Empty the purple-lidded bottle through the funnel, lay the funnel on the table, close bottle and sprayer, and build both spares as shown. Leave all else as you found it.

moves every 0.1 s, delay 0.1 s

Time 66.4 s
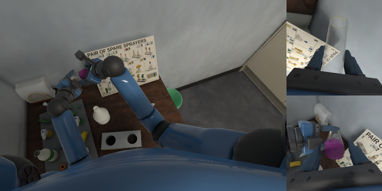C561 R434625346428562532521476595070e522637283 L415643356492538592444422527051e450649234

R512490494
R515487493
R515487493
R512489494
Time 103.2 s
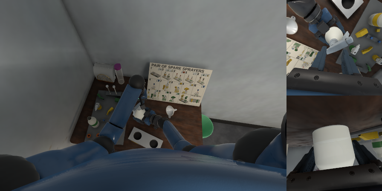C561 R491734341426547548445500416091e551649261 L494691339500600500403500475040e460644268

L500500500500442500500
L500499500500442500500
L500499500500442500500
L500500500500442500500
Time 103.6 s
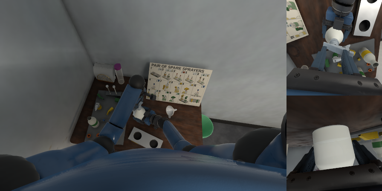C561 R491734341426547548445500416091e551649261 L494691339500600500458500409040e460644268

L500500500500442500500
L500500500500443500500
L500501500500445500500
L500504500500453500500
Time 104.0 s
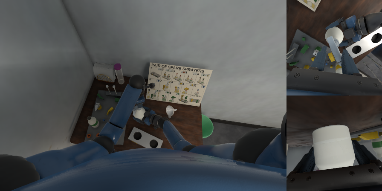C561 R491734341426547548445500416091e551649261 L494691340500600500542500409040e460644268

L500507500500463500500
L500511500500476500500
L499512500500487500500
L499510500
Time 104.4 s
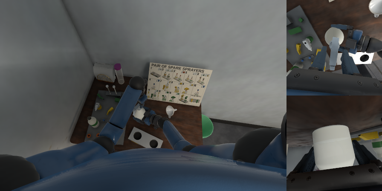C561 R491734341426547548445500416091e551649261 L494696340500600500581500441040e460644268

L500507500500499500460
hold
L501500500501500500500
hold
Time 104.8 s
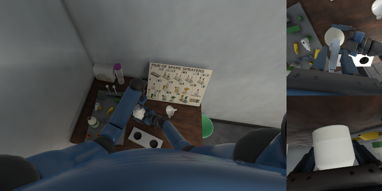C561 R491734341426547548445500416091e551649261 L494698340500600500581500442030e460644268

hold
L499500500
hold
hold
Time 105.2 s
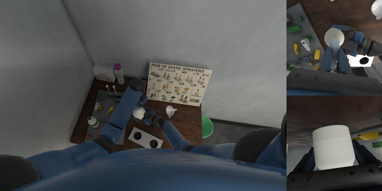C561 R491734341426547548445500416091e551649261 L494698340500600500581500442018e460644267

L500500500500506500500
R500500500500498500500 L500500500500514500500
R500500500500496500500 L500500500500527500500
R500500500500494500500 L500500500500538500500
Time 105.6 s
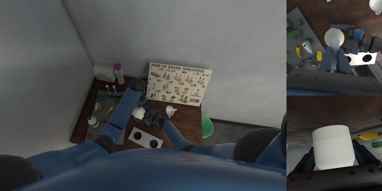C561 R491734341425547546448500415091e551648262 L494698340500600501566500425018e460644267

R499500499500493500500 L500500500500547500500
R499500499500492500500 L500500499500554500500
R499500499500491500500 L500500499500557500500
R500500499500491500500 L500500500500557500500
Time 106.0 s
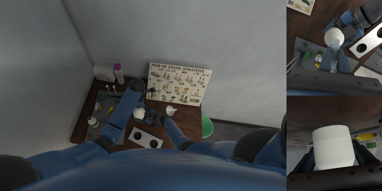C561 R491734341420547539456500410091e551648265 L494698339500600501505501400018e460644267

R500500499500491499500 L500500500499557500500
R500500499500491500500 L499500500500557501500
R500500499500492500500 L500500500500557500500
R500500499500493500500 L499500500500556500500
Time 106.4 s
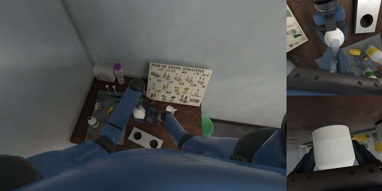C561 R491734341416547528469500405091e550647272 L494698339501600500427501431018e460644267

R500500499500493500500 L499500499500551501500
R500500499500495500500 L500500499500544501500
R500500500500497500500 L500500500500531500500
R500500500500497499500 L500500500500520500500
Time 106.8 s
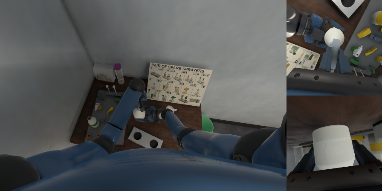C561 R490734340414547521476500403091e550645278 L494698339500600500400500495018e460644267

L500500500500511500500
hold
hold
L500500499500505500500
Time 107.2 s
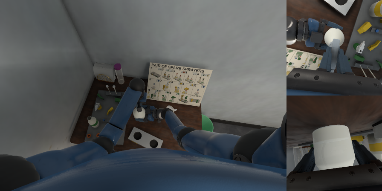C561 R490734340414547520477500403091e550645278 L494698340500600500400500507018e460644267

L500500499500508500500
L500500500500511500500
L500500500500514500500
L500500500500515500500
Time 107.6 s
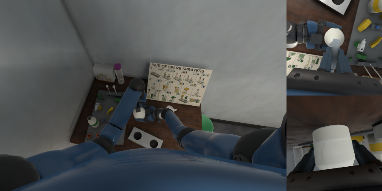C561 R490734341414547520477500403091e550645278 L494698340500600500401500517018e460644267

L500500500500515500500
L500500500500512500500
L500500499500509500500
R499499500499498500490 L501500500500507500500
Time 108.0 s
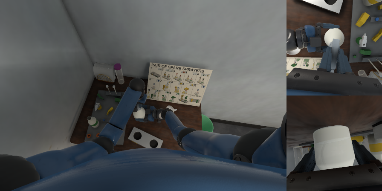C561 R491734340414547521477501403089e550645278 L493698340500600500406500533019e460644267

R499499500499498500490 L501500500500506500500
R498499500499498500490 L501500499500506499500
L501500499500507499500
L501500499500511499500
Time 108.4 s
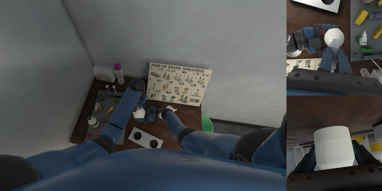C561 R491734341415547521476500403089e550645277 L493698340499600500407499538018e460644267

R500500500500500500500 L500500500500499500500
hold
hold
hold
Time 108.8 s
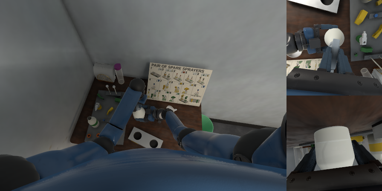C561 R491734340414547521477500403088e550645278 L493698340499600500408499539018e460644267

hold
R500500501500501500514 L500500500500499500522
hold
hold
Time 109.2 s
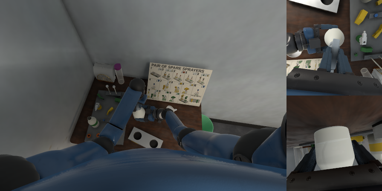C561 R491734340414547520477500403088e550645278 L493698340499600500408499539019e460644267

hold
hold
hold
R500499499 L500498500
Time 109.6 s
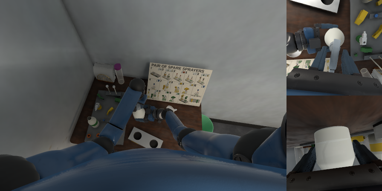C561 R491735341415547521476500403094e550645278 L493698340499600500407499538040e460644267

R503497498 L500496500
R508495498 L500492500
R514493497 L499485499
R519490495 L496480497501499500500
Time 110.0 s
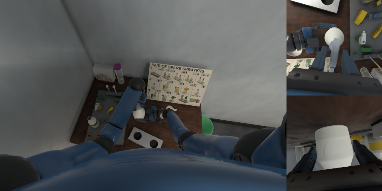C561 R494733340415547521476500403094e551646274 L493695340499600500407499538040e460644267

R522487494 L489480493503498500500
R524486494498501501500 L480483487504497500504
R524486493492503502500 L469490479504495500500
R521486492485506504500 L461499473504494500500
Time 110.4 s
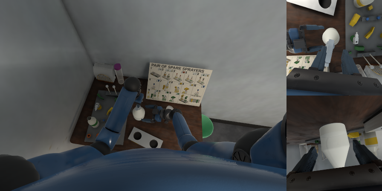C561 R504728337414547521475497403094e554648265 L487687335499600505406498534040e457646263

R518487491477509507500 L456507467503494500500
R515488489469511509500 L454512463501494500506
R512490486464513509500 L456516461498493500500
R509490483461514508500 L460520463496492499497
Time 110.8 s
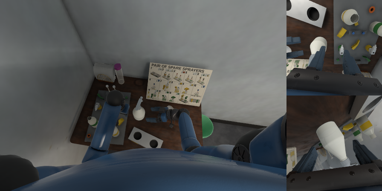C561 R512722333412546515464458417094e555649260 L468691320499600508403497525046e448649243

R506490481460513508500 L466522468495492499500
R504491479460513508500 L474521474495493500500
R503491479459513507500 L484517483497496500507
R501492478459512506500 L491511490498498500500
